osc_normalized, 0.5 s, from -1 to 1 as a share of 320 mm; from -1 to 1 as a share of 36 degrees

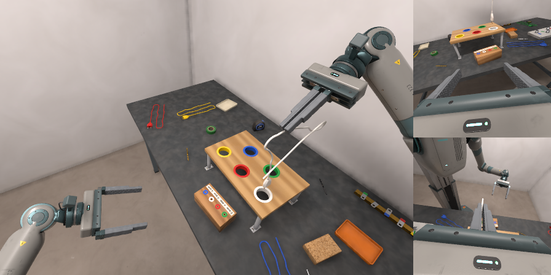R 474 -220 472, -39 73 -56, 88 48 0, 4. L 449 207 156, 28 -87 -41, -95 -31 0, 128. Base. Head -3 43. Camera 137 -5 760, 73 -4 -68, -5 -100 0

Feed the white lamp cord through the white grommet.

[0.000, 0.000, 0.000, 0.000, 0.000, 0.000, 1.00, 0.000, 0.000, 0.000, 0.000, 0.000, 0.000, -1.00, 0.000, 0.000, 0.000, 0.000, 0.000]
